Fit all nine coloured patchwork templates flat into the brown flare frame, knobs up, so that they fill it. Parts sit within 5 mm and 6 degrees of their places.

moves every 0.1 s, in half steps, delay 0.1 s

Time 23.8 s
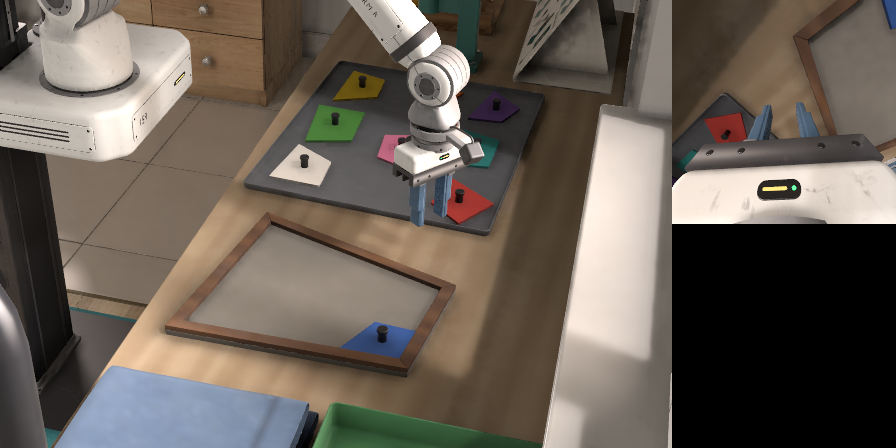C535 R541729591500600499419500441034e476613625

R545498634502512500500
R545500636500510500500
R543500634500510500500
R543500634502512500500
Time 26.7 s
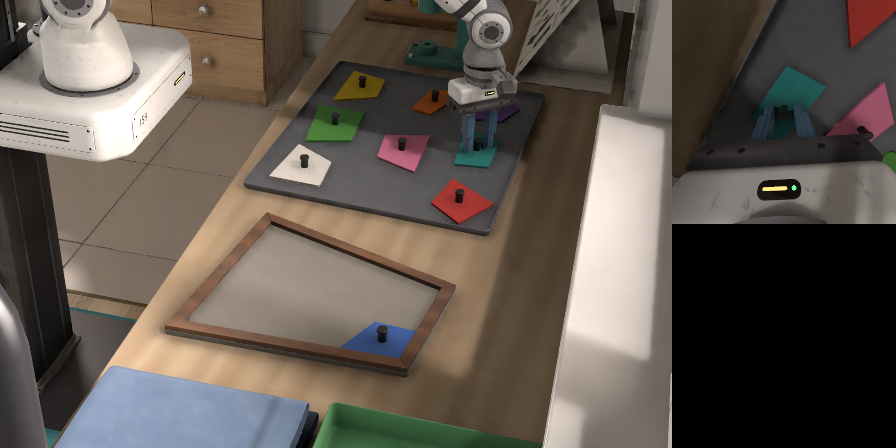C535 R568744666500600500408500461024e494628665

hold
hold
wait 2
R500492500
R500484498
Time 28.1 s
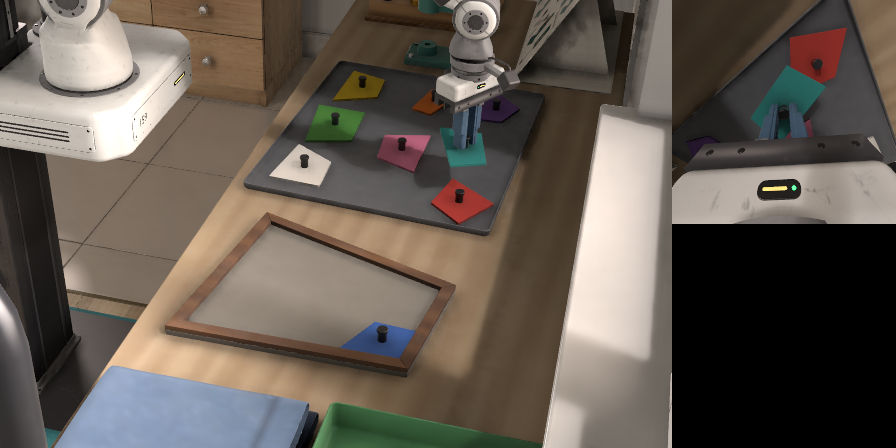C535 R558729640500600501426501433014e486614652

R452500369498452500500
R454500369500452500500
R454500371500452500500
R454498371498452500500
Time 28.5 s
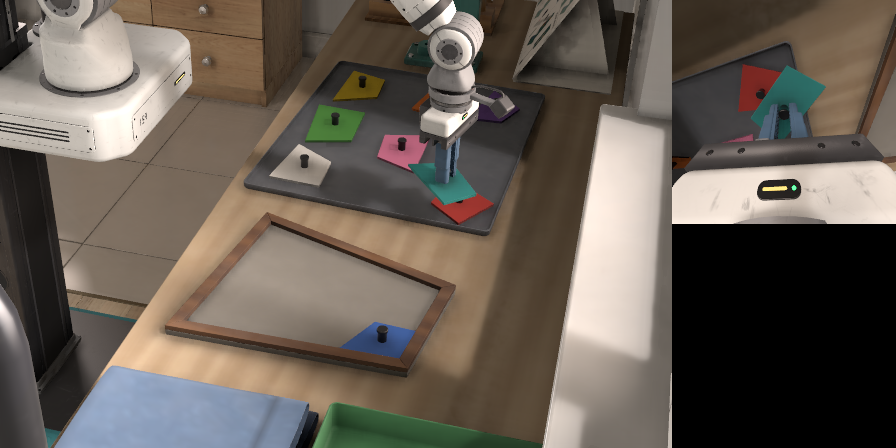C535 R547729613500600501453501412014e480611638

R454498371498452500500
R454500369498452500500
R454502371498454500500
R454508375498456500500
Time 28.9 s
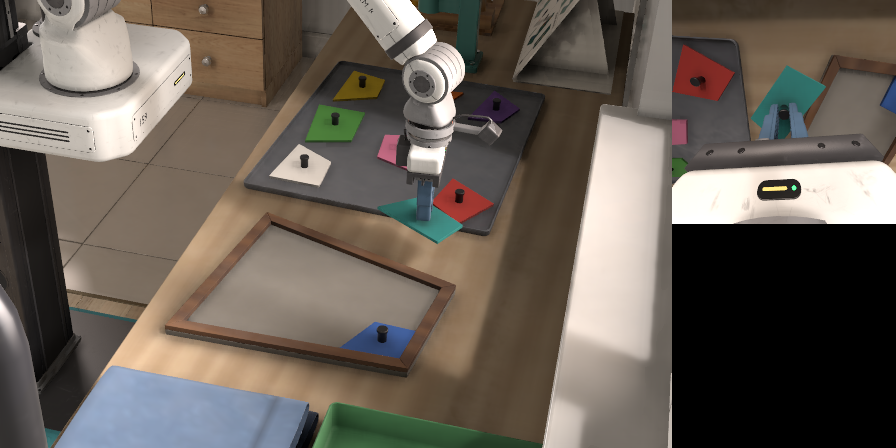C535 R537729586500600501485501401014e475612624

R461518392498460500500
R467532413500468500500
R481540446500480500500
R490540471498490500500
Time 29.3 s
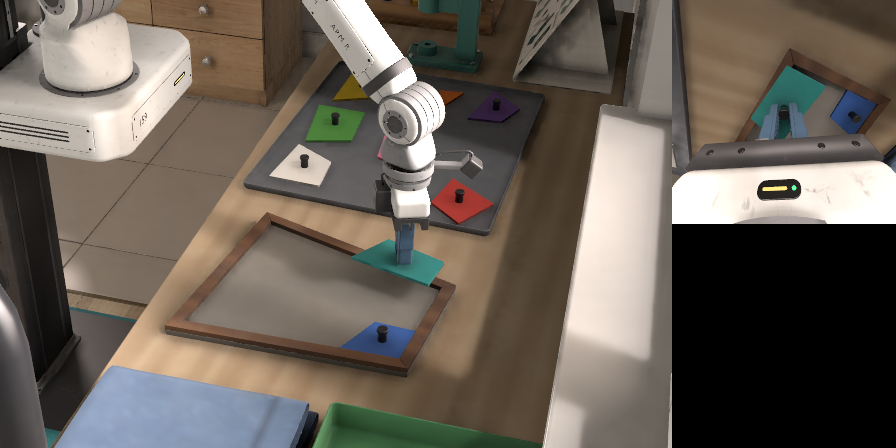C535 R529734566500600501511501401014e471617612

R497528490498496500500
R500516498
hold
hold
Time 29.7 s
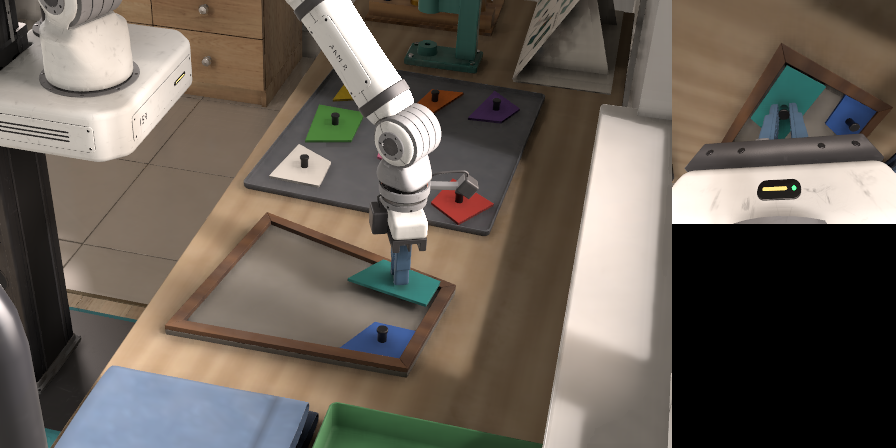C535 R529739564500600500514500401014e472622608

hold
R498502500
R498506502
R498510502
R500512500
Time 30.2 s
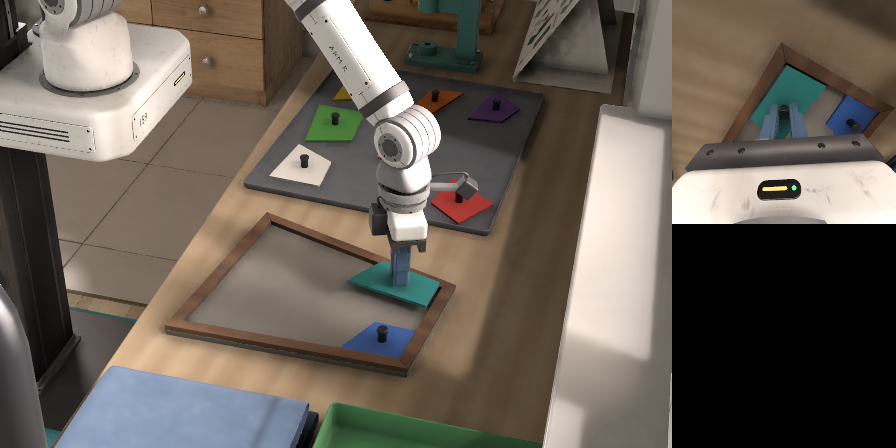C535 R529740564500600500514500401014e472622608

R500510500
R500508500
R502504502
R504502501
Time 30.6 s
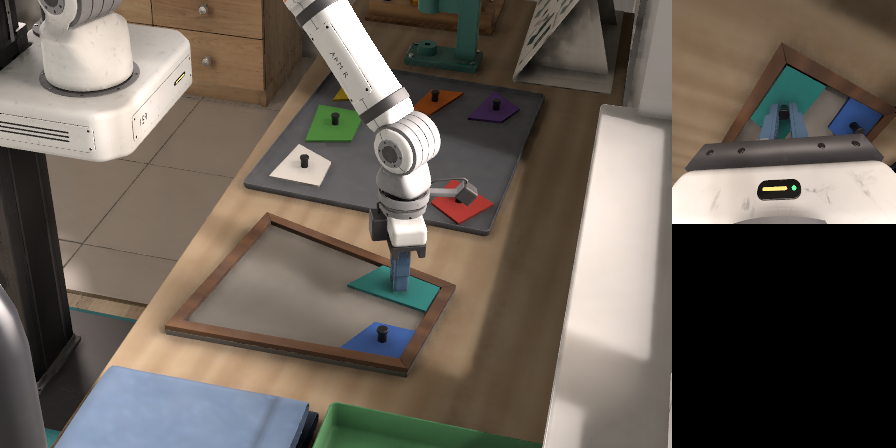C535 R529742564500600500514500401014e473623608

R504502500
hold
hold
hold
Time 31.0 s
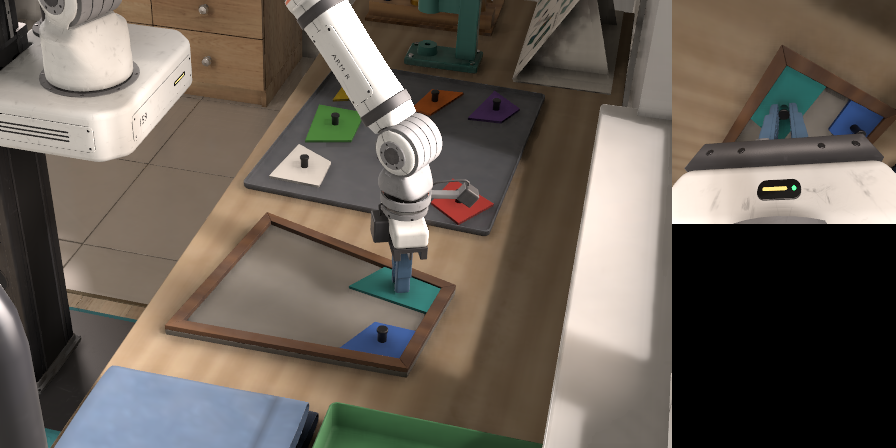C535 R529743564500600500514500401014e473624608

R500500500500500500512
hold
hold
hold
R500496500500500500508
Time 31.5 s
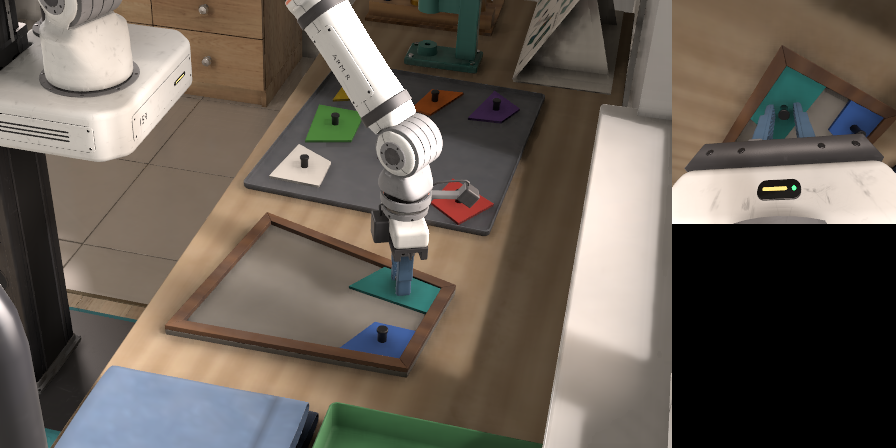C535 R529743564500600500514500401026e473624608

R500490500
R499474506
R496454513
R492442535500504498500
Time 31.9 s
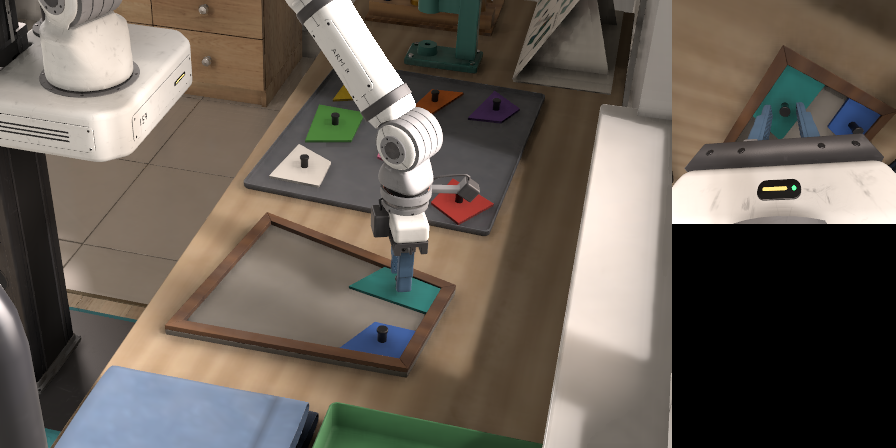C535 R529740565500600500514500401034e473623608

R486444566500508500500
R480458599500512500500
R474476620500516500500
R470492635500518500500
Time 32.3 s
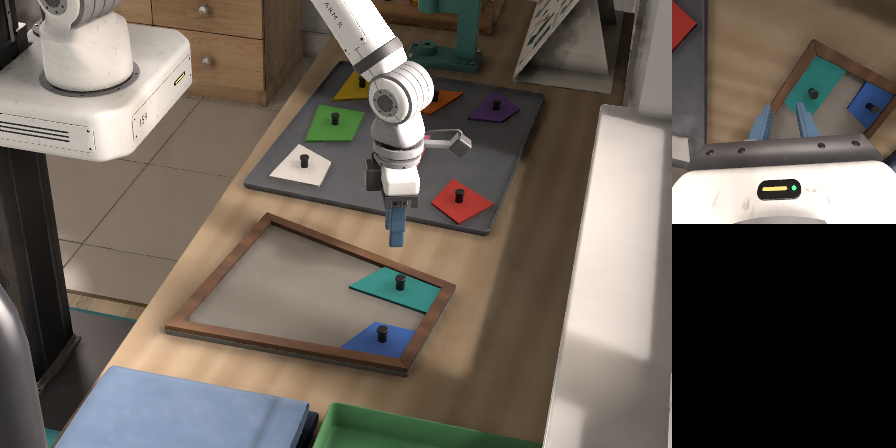C535 R526730580500600500507500400034e469610617

R469498639500516502500
R471500641502516502500
R471500639502518500500
R471500639502518500500
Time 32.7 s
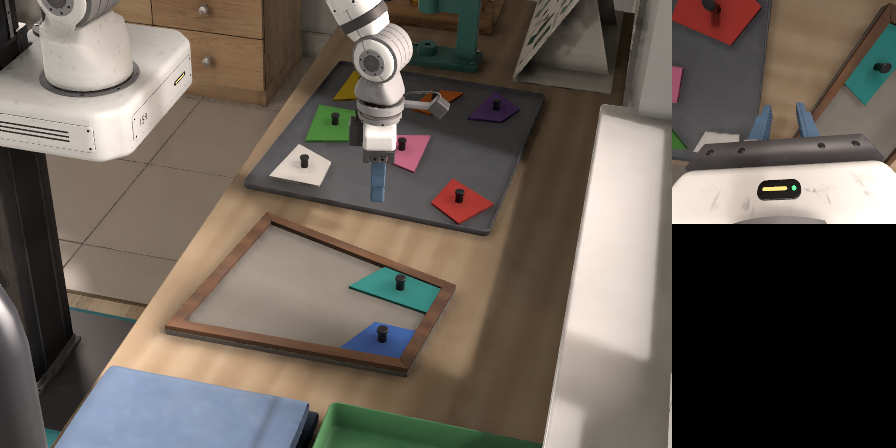C535 R521729608500600500495500400034e467599632

R471498639500518500500
R471500641502518500500
R469500641502516500500
R469500639502516502500
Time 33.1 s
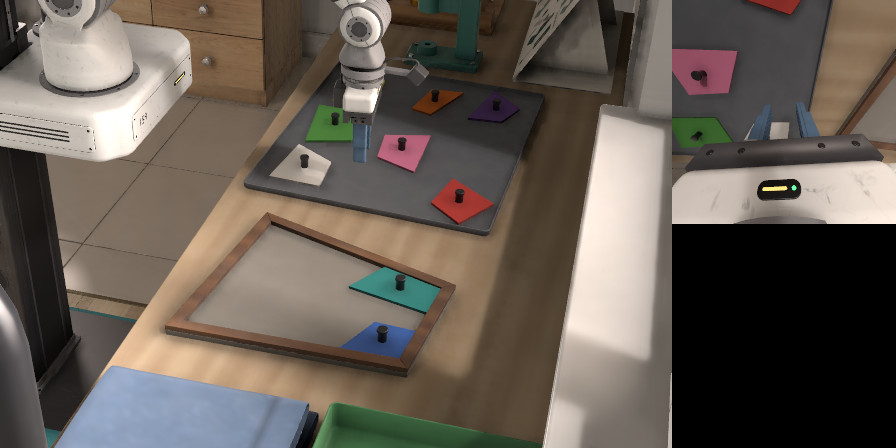C535 R515729637501600500482500402034e466593647

R471500639502518502500
R473500640502518500500
R471500641502516500500
R474504630502516500500
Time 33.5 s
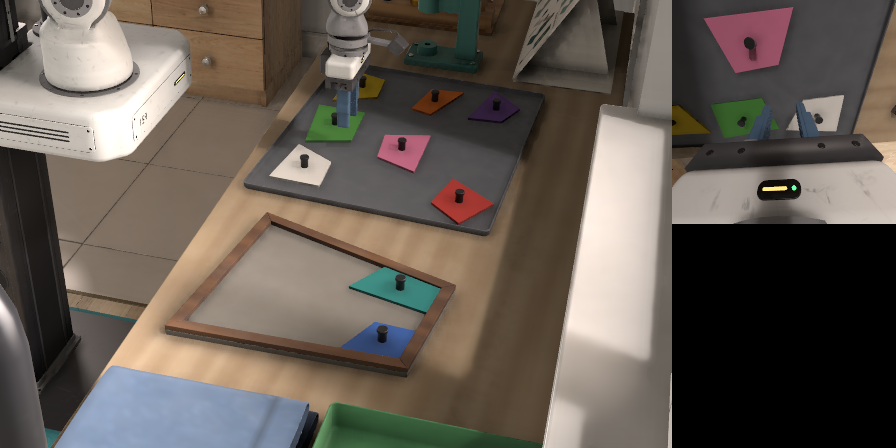C535 R510729666500600500470500405034e464590663

R477516612502514500500
R484526581502510502500
R492534547502506502500
R497532523
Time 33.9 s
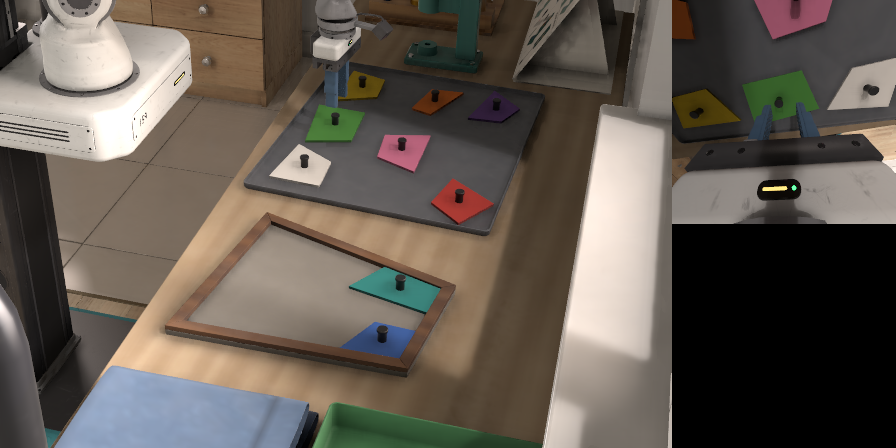C535 R506733686500600500462500408034e463591676

R499522508
R500510502
hold
hold
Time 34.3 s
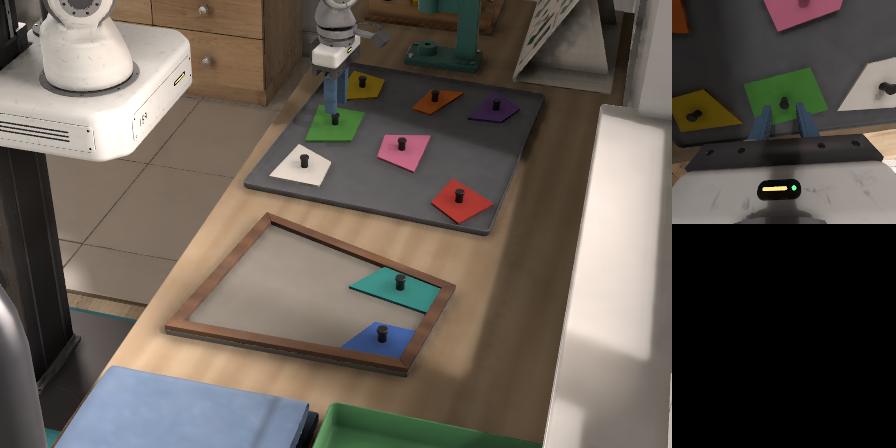C535 R505737688500600500461500408034e467594679

hold
R500506500
R500514500
R500524500
R500532500500500500494
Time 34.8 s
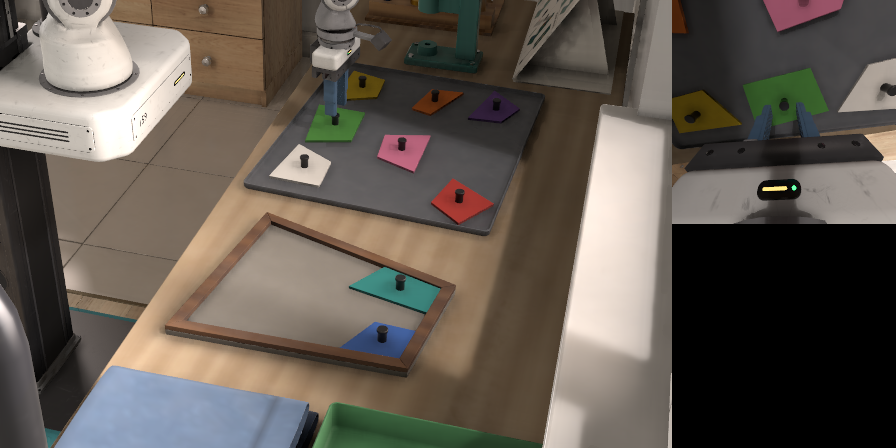C535 R505738688500600501461500408034e468595679

R500528500
R500518500
R500508500
hold
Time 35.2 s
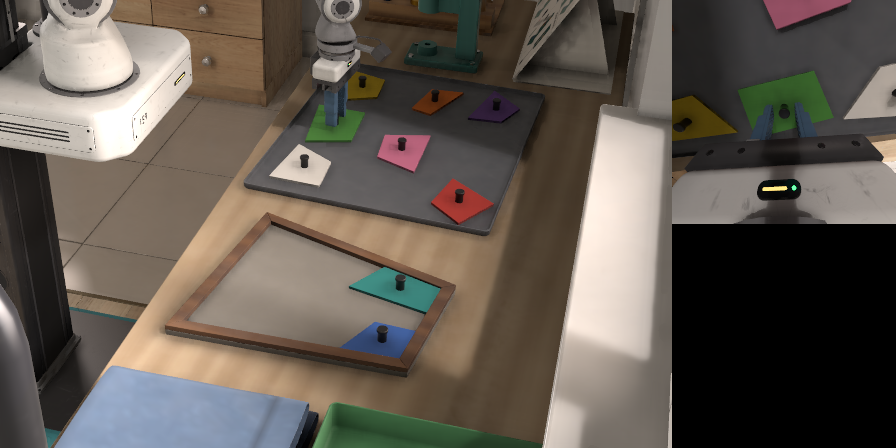C535 R505743688500600501461500408028e472598680

hold
R500500500500500500472
hold
hold
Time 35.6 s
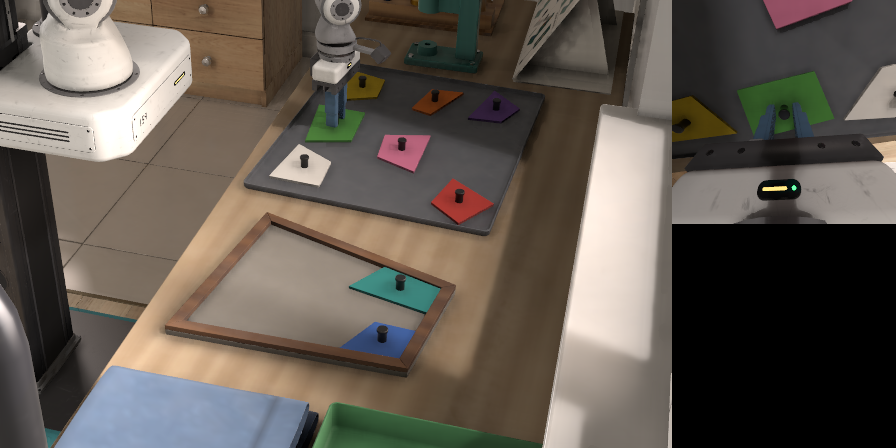C535 R505744688500600501461500408019e472599680

hold
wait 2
R500492500
R500482498
R496462486500496500500
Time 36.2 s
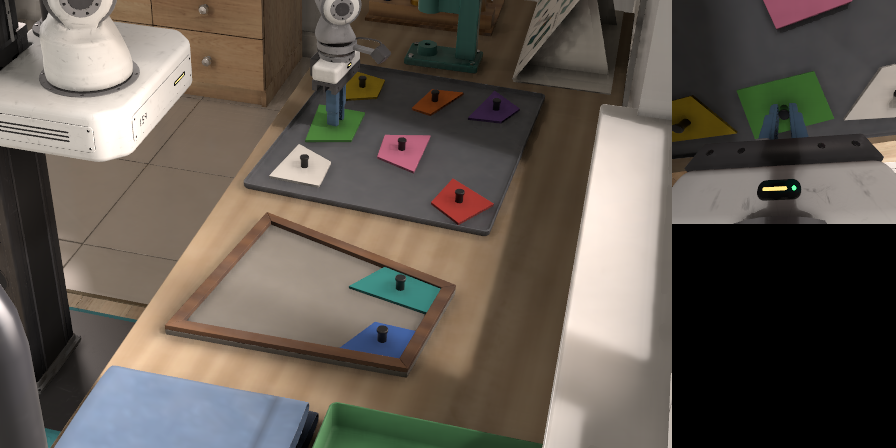C535 R505744688500600501461500408014e472598680

R492446469500490500500
R486438437500480500500
R480444406498472500500
R475464380498464500500
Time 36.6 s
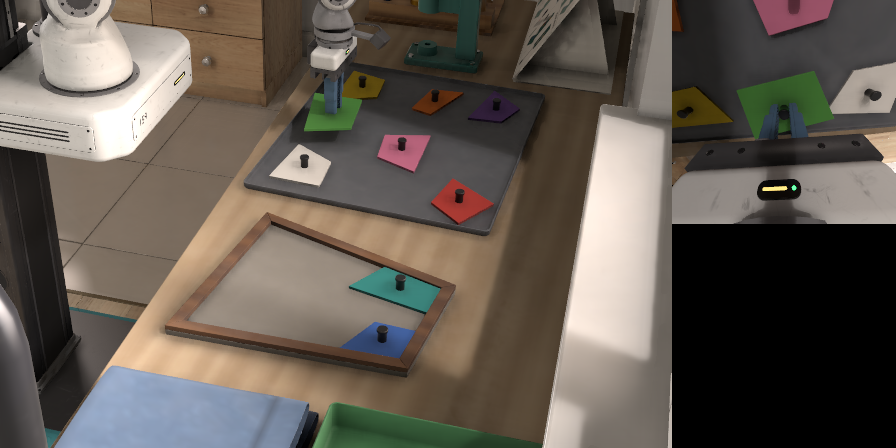C535 R504734682500600501468501405014e464591674

R472482368498460500500
R471494363498458500500
R471500361498458500500
R471500361498458500500
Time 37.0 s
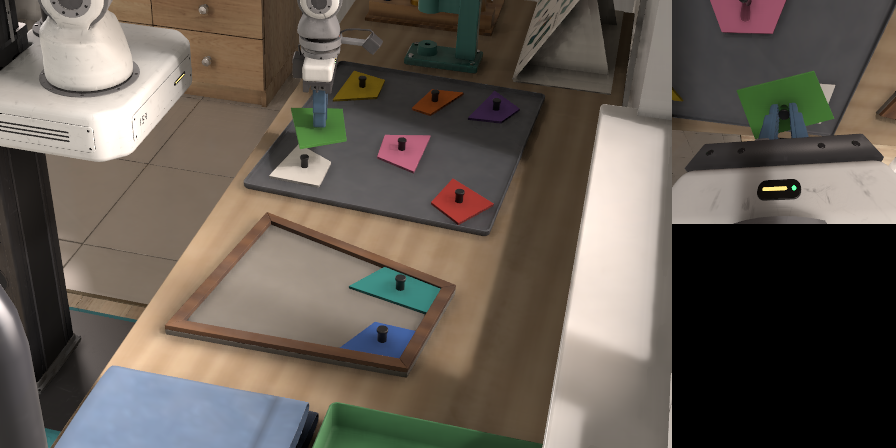C535 R498729656500600501495501400014e458586659

R471500361498458500500
R471500361498456500500
R471502361498456500500
R473502360498458500500
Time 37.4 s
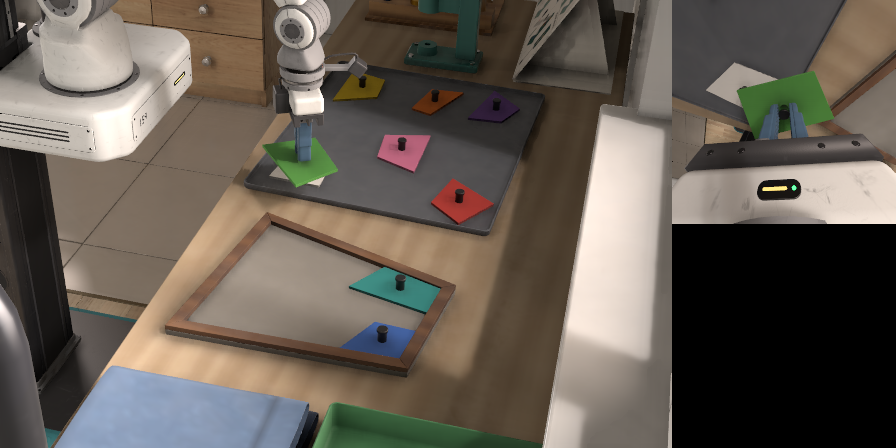C535 R491729628500600501525501403014e454586642

R473500360498458500500
R470500359498458500500
R470500359498458500500
R471500361498456500500
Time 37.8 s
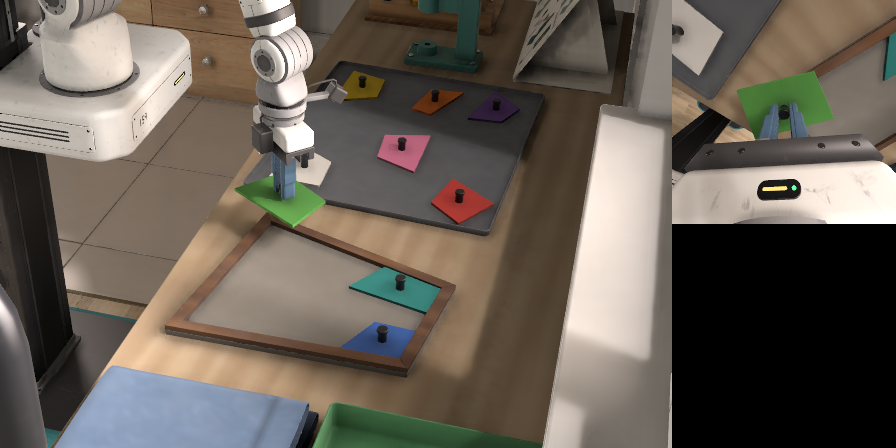C535 R485729600500600501553501415014e450588627

R471502361498456500500
R471504361498458500500
R473508364498460500500
R475518380498464500500
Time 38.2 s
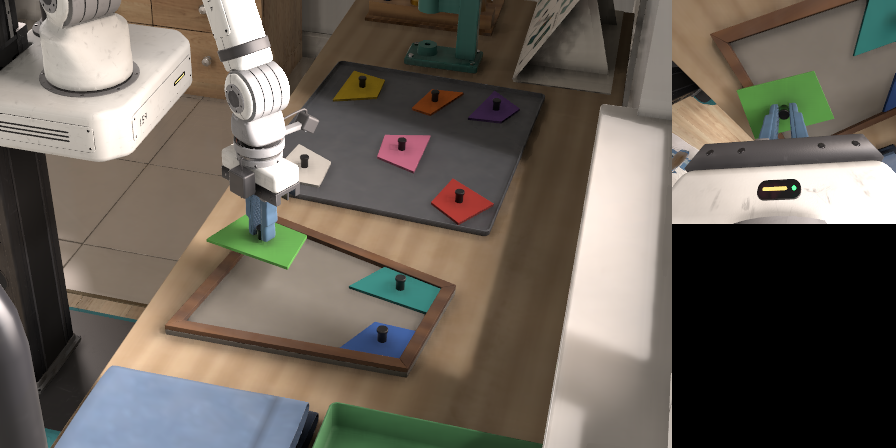C535 R478729571500600501576501435014e445594612

R480532404498470500500
R488542437498480500500
R494544466498490500500
R499532488498496500500
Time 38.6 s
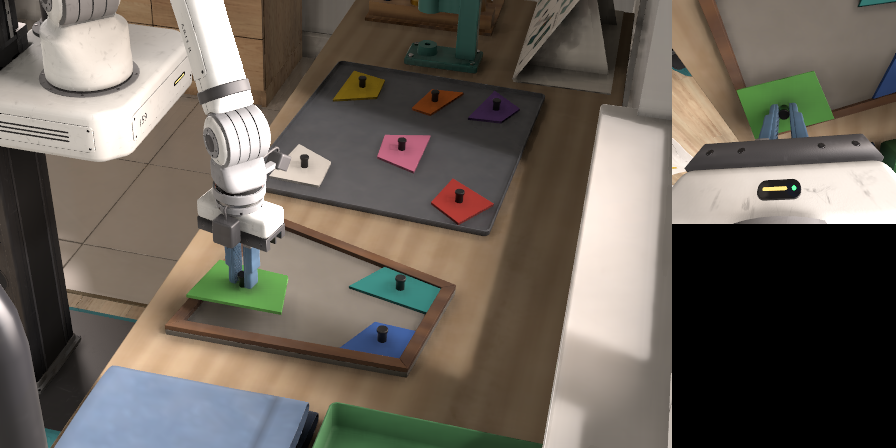C535 R473735551500600501588500452014e443602600

R500518496
hold
hold
hold
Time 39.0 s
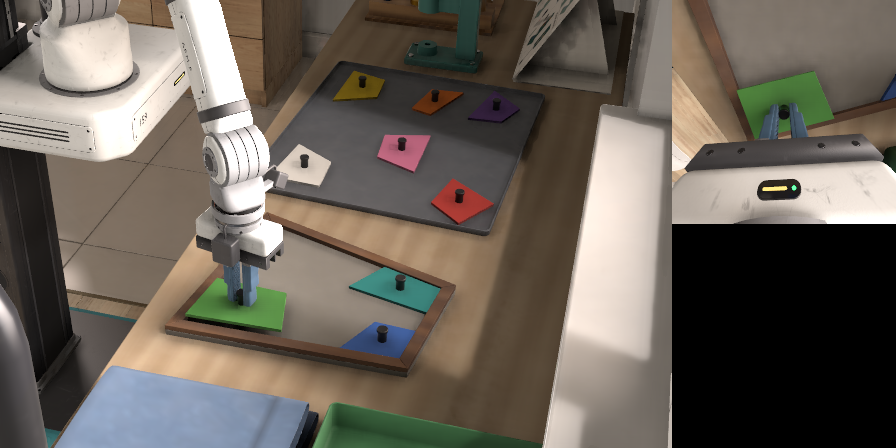C535 R473739550500600500589500454014e444606597

R500502502
R500506502
R498510502
R498510500
R500510500
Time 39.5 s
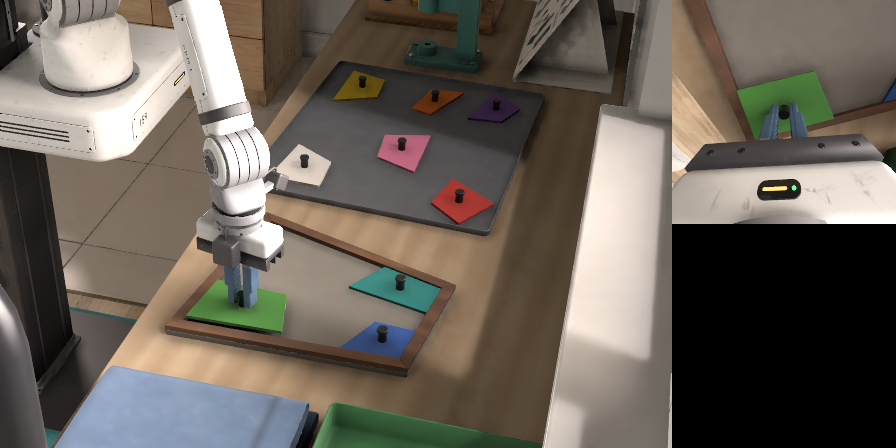C535 R473740550500600500589500454014e444606597

R500508498
R498506498
R496502497
R496502499
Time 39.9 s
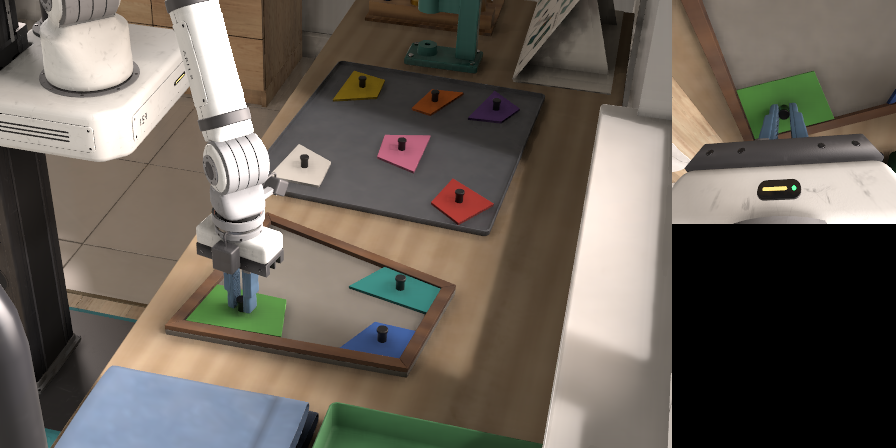C535 R473742550500600500589500454014e445608596

hold
hold
R500500500500500500511
hold
hold
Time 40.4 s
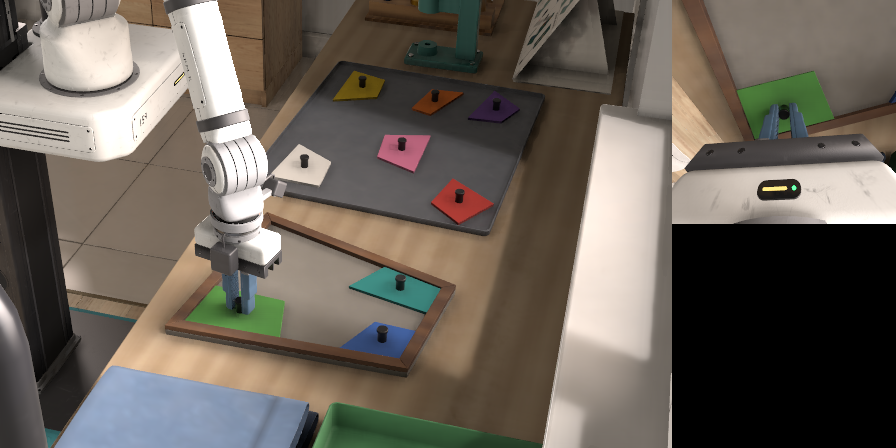C535 R473743550500600500589500454014e445608595

hold
R500500500500500500508
R500494500
R500484502
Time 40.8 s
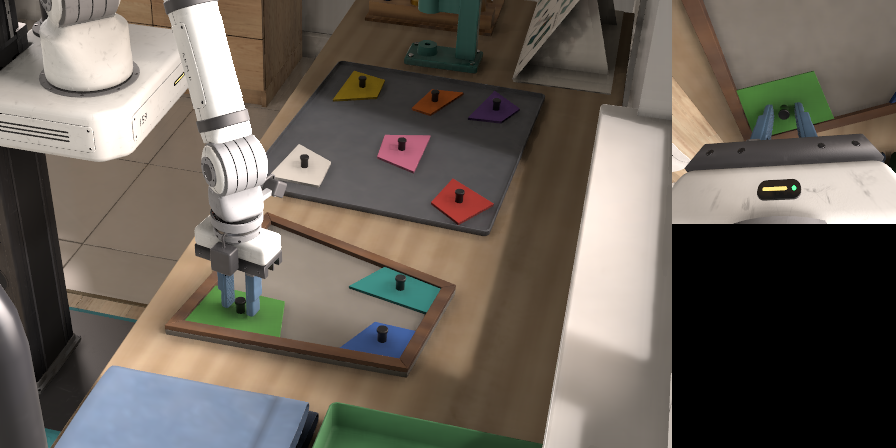C535 R473743550500600500589500454033e445608595

R505462505
R516446514
R539442536
R562450559500502500500
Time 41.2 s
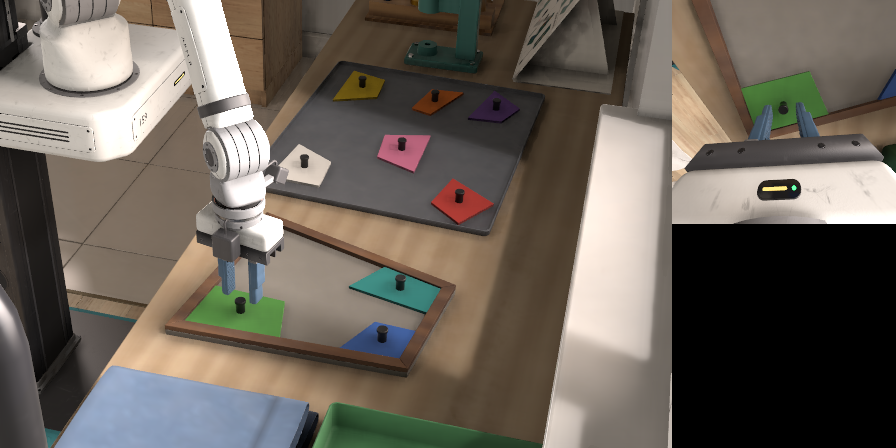C535 R474736551500600500589500454033e444604599

R584470578
R596488591502502500500
R603498596502502500500
R605498598
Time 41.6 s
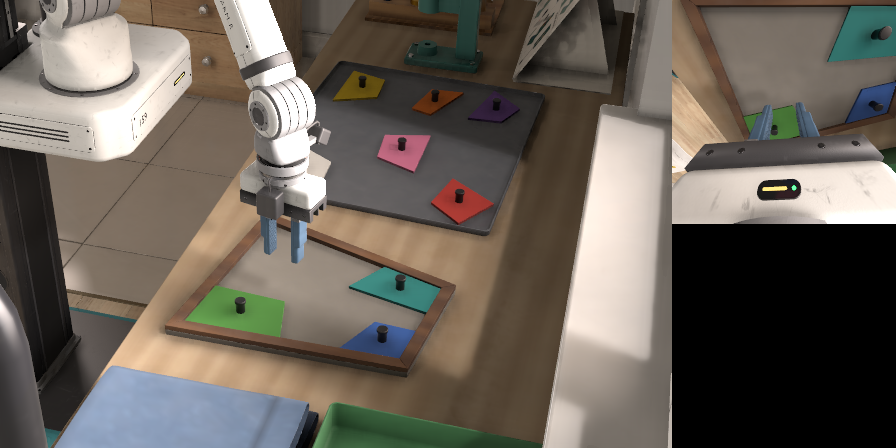C535 R490729565500600500588500453033e451599610

R605500598500502498500
R605500598500504498500
R605500596502504500500
R605500596
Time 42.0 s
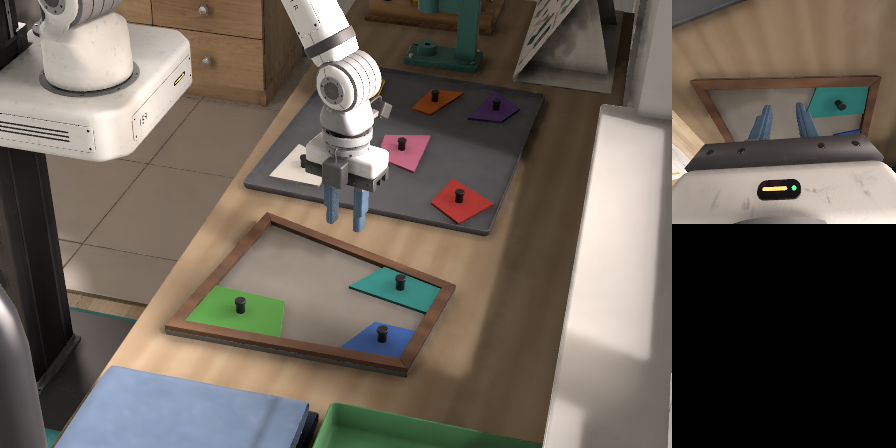C535 R512729585500600499587500451033e462600621

R605500598502502500500
R605500598
R603500598500502498500
R600502594500502498500
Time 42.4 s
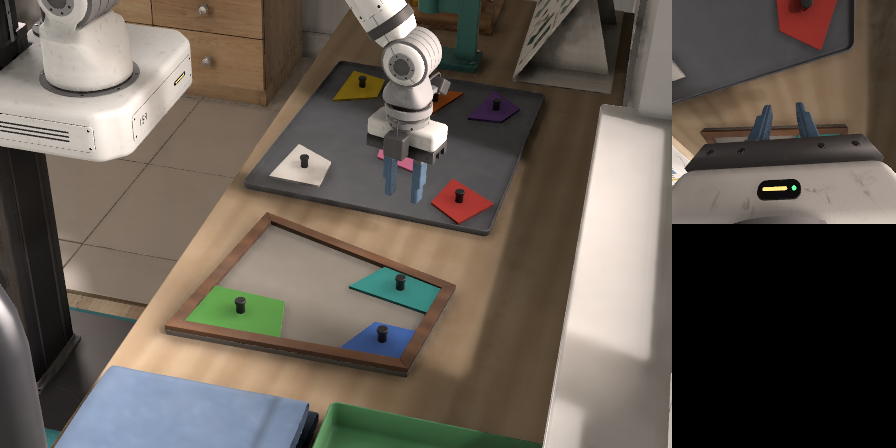C535 R534729604499600500586501450033e473605632

R589510584
R573522568502502500500
R548532543
R525534523
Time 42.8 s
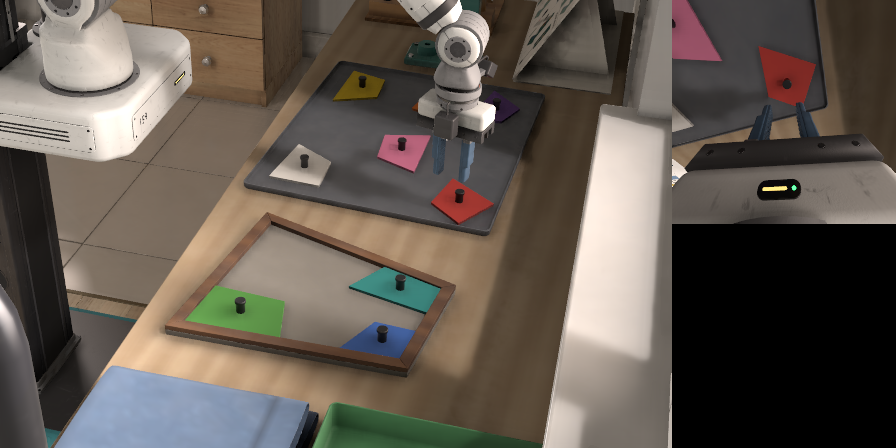C535 R553731621499600500586501449033e483614641

R509526507
R502514502
R500506500
hold
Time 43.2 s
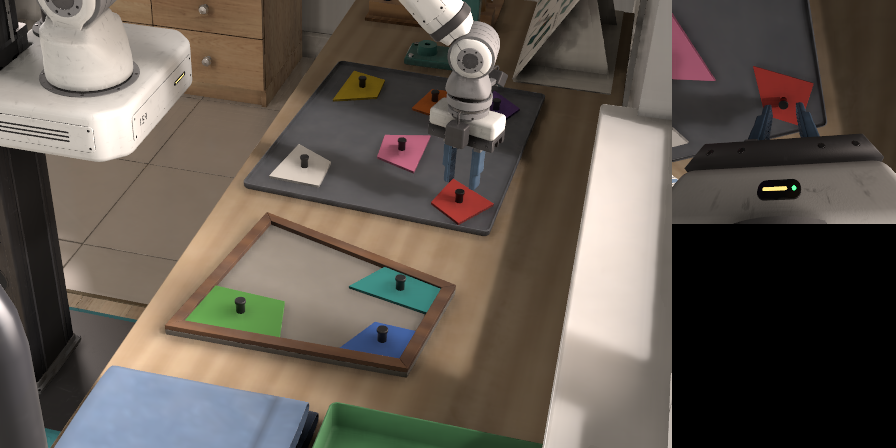C535 R556737624499600500586501448033e487619642

hold
hold
R500504500
R500512500
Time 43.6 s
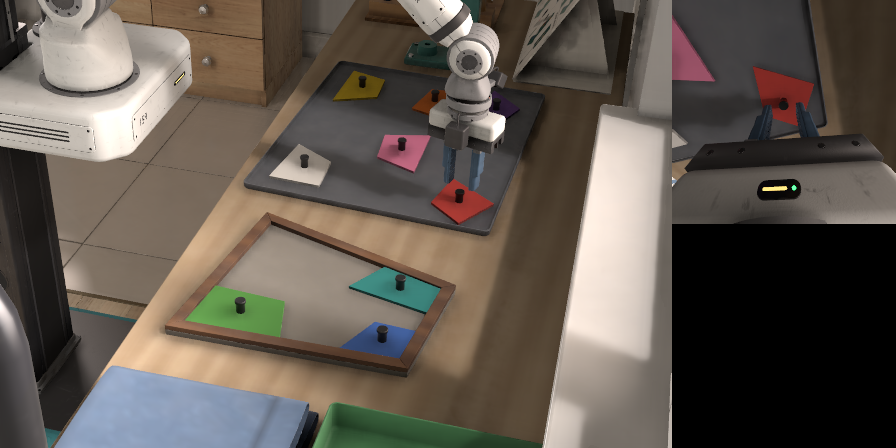C535 R556737624500600500586500448033e487619642

R500524500
R498530500500500500494
R500528500
R500518500
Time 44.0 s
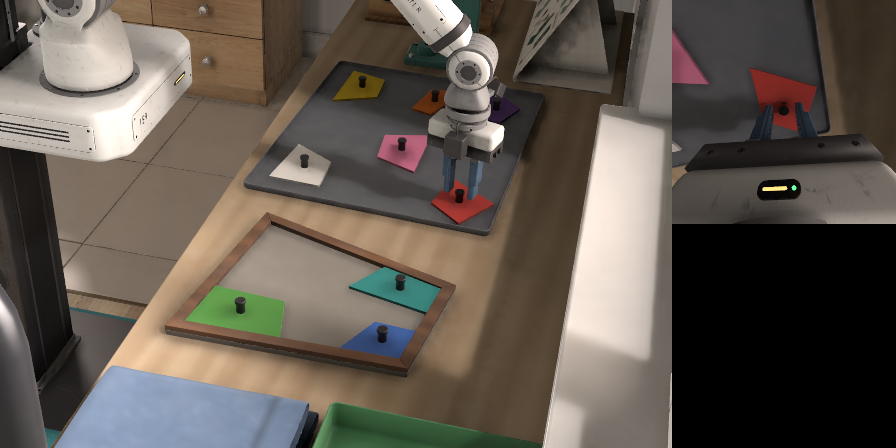C535 R556742624500600500586501448028e488622642

R500508500
hold
R498500500500500500472
hold
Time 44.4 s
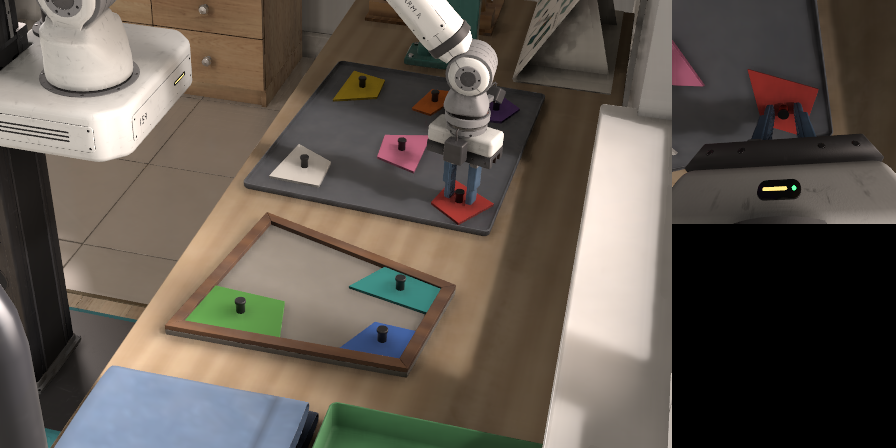C535 R556744624500600500586500448023e489623641

hold
hold
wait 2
R500494500
R500484500500502500500
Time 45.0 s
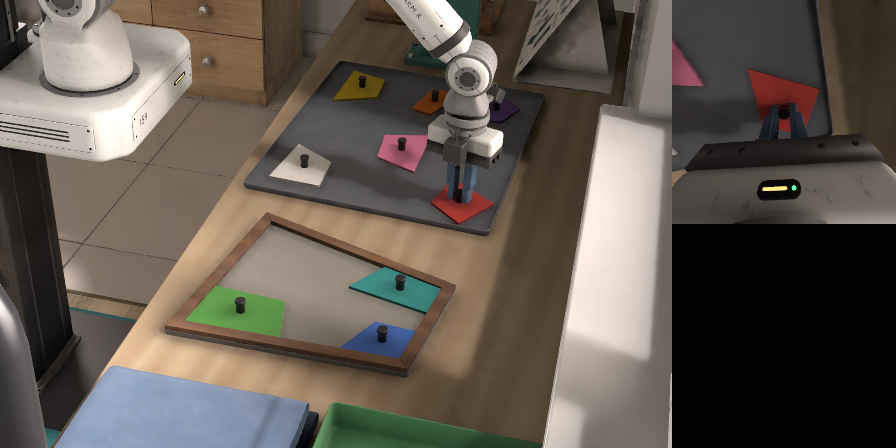C535 R556744624500600500586501448014e489623641

R494464497500508500500
R485448492500516500500
R470440484500532500500
R455444477500548500500
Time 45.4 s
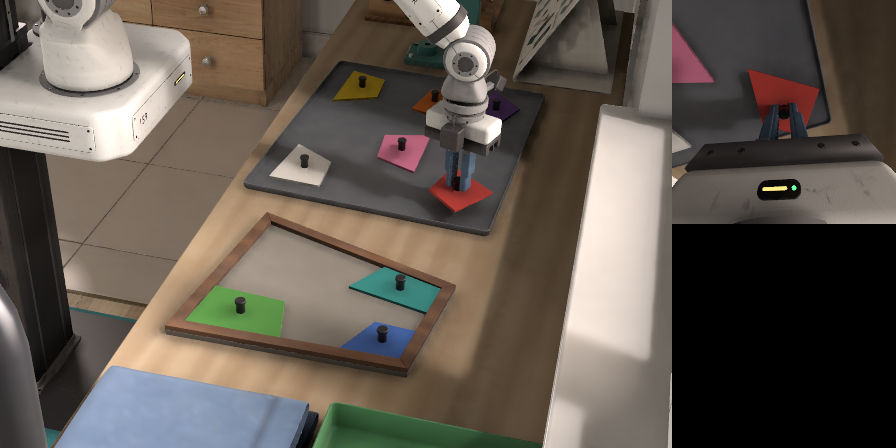C535 R554736623500600500581500441014e486618642

R442460469500564500500
R433476466500574500500
R429492464500578502500
R429498464500580502500
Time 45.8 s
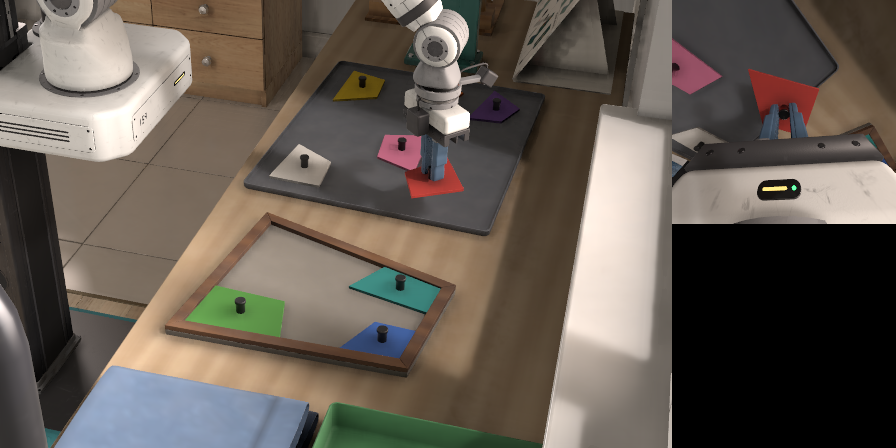C535 R542729617501600500546500411014e478608639

R429500462500580502500
R429498462500580500500
R429498462500578500500
R429500462500578500500
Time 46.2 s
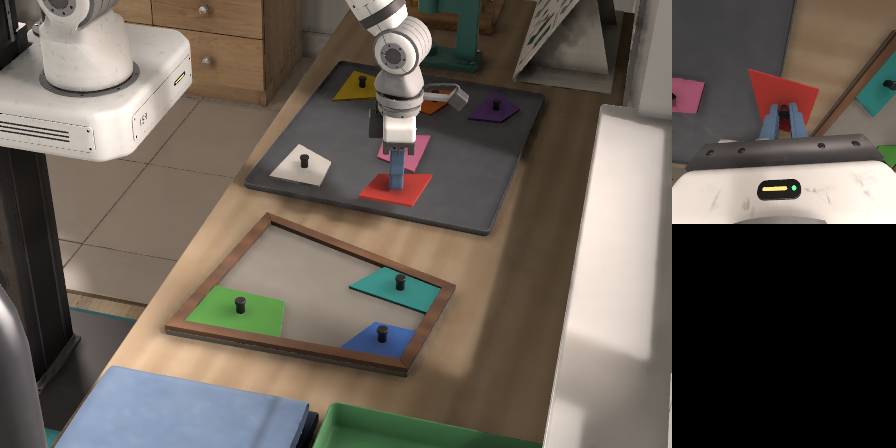C535 R527729610500600500490500401014e471601635

R429500464500580502500
R429500464500580502500
R429498462500580500500
R427500463500580500500
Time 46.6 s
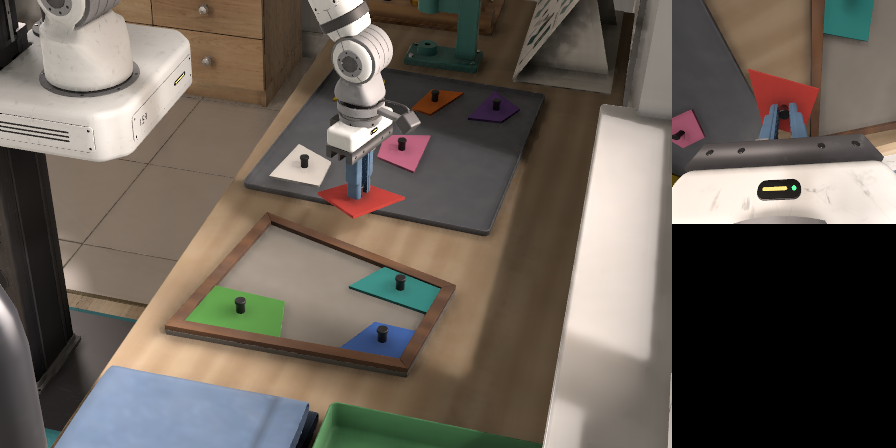C535 R512729603500600500438500422014e464597631

R429498462500578500500
R431500464500578502500
R431502464500578502500
R431508466500576500500
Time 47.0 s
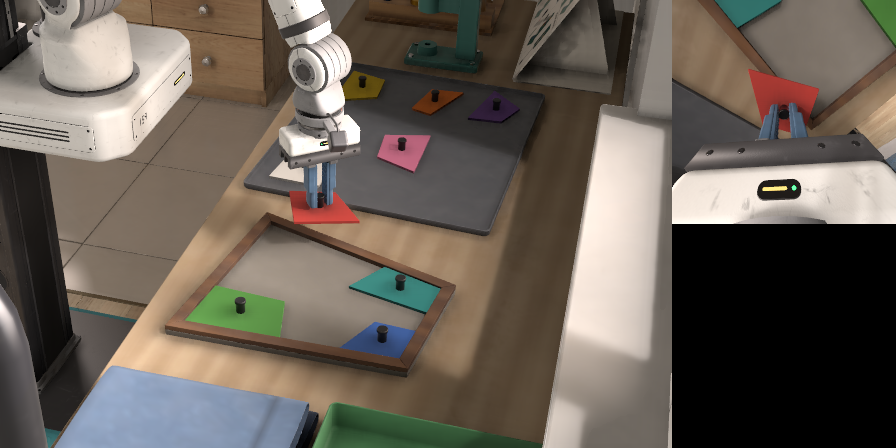C535 R498729596500600500405500467014e456593626

R442520471500564500500
R455532477500550500500
R474540485500532502500
R487540492500516500500
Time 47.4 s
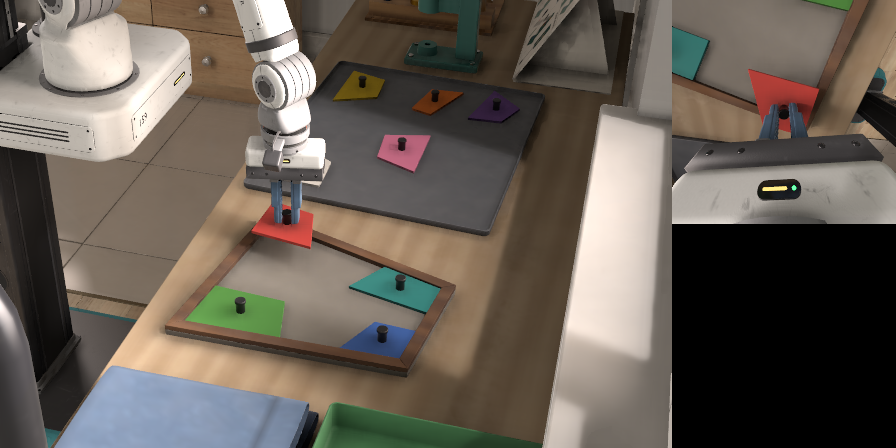C535 R486734590500600501400500510014e452593620

R496528499
R496516500
R498504500
hold
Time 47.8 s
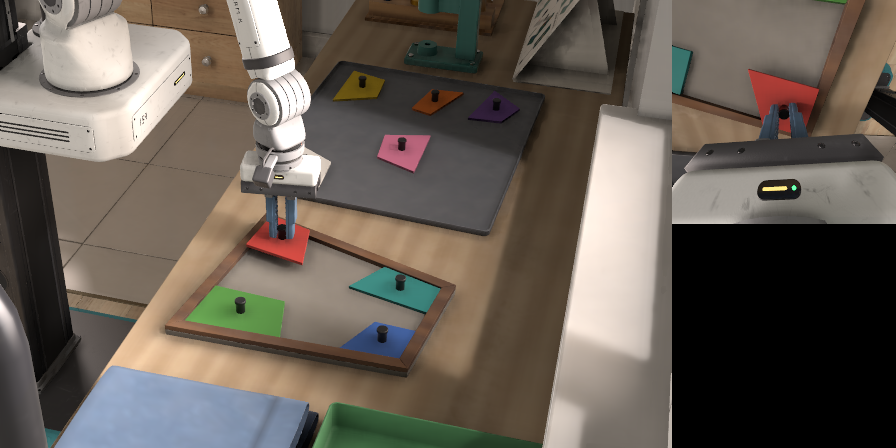C535 R485739590500600500401500513014e454597617

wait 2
R500500498496500502500
R501502496494500503500
R502504498
R500506500
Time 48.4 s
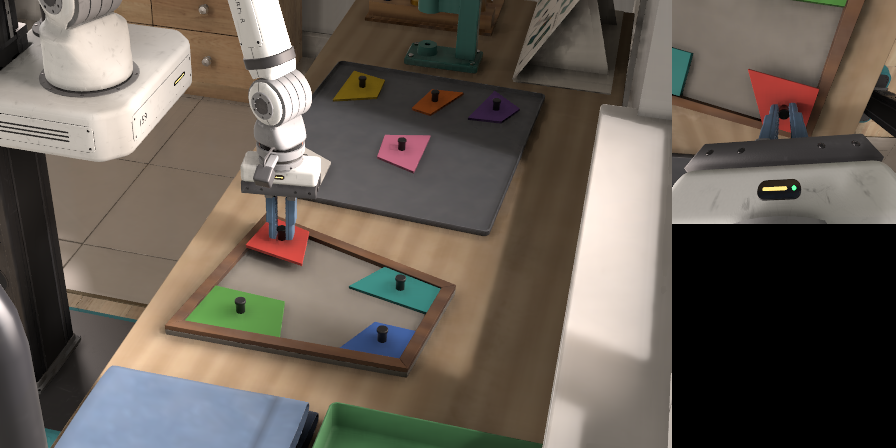C535 R485739589499600498401499513014e455597617

R498508500
R500512500
R500512500
R500510500
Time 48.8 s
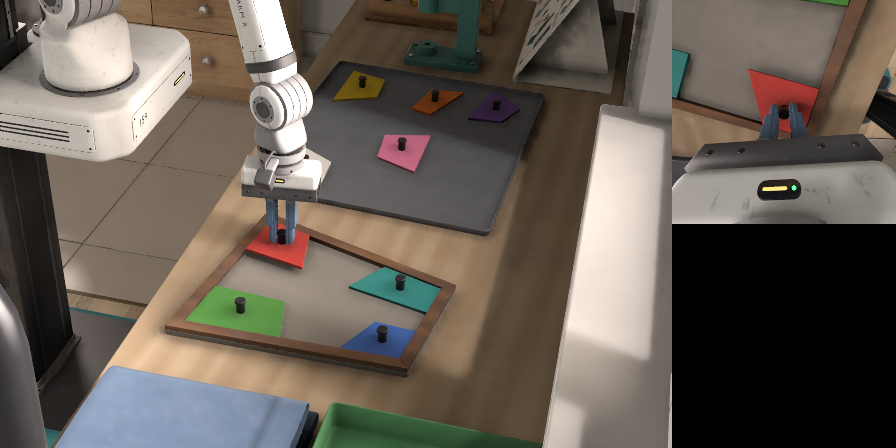C535 R485741589499600498401499513014e456598616

R499504504
R499502506
R499502504
R498502502
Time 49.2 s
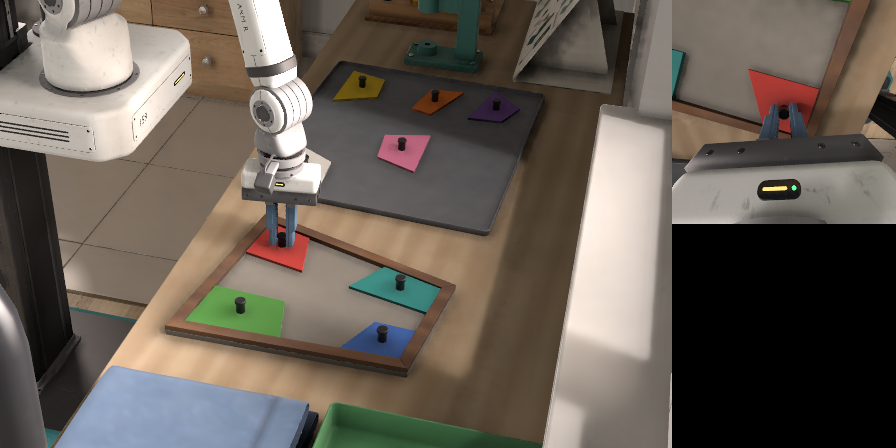C535 R485743590499600498401500513014e457599616

hold
hold
hold
R498502502498498500500
hold
